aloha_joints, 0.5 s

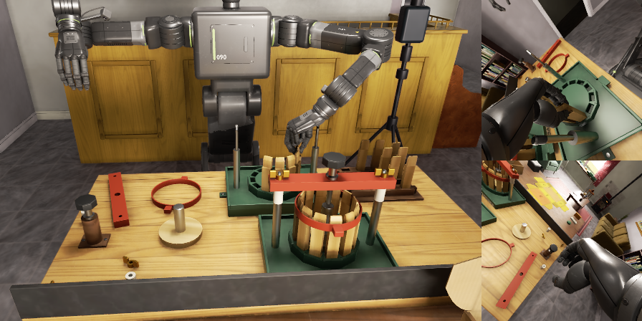R joints 69 87 -46 106 92 -76 5, 412 -436 377, 0 0 -100, 97 25 0, 30, tips 15 24 124, 21 69 125, 4 69 125, -12 70 122, -28 72 109. L joints 87 54 -103 96 122 -54 -68, 423 183 156, 1 -2 -100, 8 100 -2, 4, tips 15 -36 124, 23 -55 126, 6 -55 126, -10 -43 56, -22 -42 51. Torso joints 376. Base. Camera 1473 -76 674, -88 7 -46, 7 100 0
[1.514, 0.939, -1.804, 1.682, 2.138, -0.936, -1.184, 0.04, 0.015, -0.036, 0.124, 0.023, -0.055, 0.126, 0.006, -0.055, 0.126, -0.010, -0.043, 0.056, -0.022, -0.042, 0.051, 1.213, 1.515, -0.794, 1.843, 1.614, -1.334, 0.084, 0.31, 0.015, 0.024, 0.124, 0.021, 0.069, 0.125, 0.004, 0.069, 0.125, -0.012, 0.070, 0.122, -0.028, 0.072, 0.109, 0.376, 0.000, 0.000, 0.000]

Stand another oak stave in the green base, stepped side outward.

[1.497, 0.935, -1.804, 1.672, 2.134, -0.928, -1.196, 0.08, 0.015, -0.034, 0.124, 0.023, -0.058, 0.125, 0.006, -0.057, 0.126, -0.010, -0.043, 0.055, -0.021, -0.041, 0.052, 1.213, 1.515, -0.794, 1.843, 1.614, -1.334, 0.084, 0.31, 0.015, 0.024, 0.124, 0.021, 0.069, 0.126, 0.004, 0.069, 0.125, -0.012, 0.070, 0.122, -0.027, 0.072, 0.109, 0.376, 0.000, 0.000, 0.000]
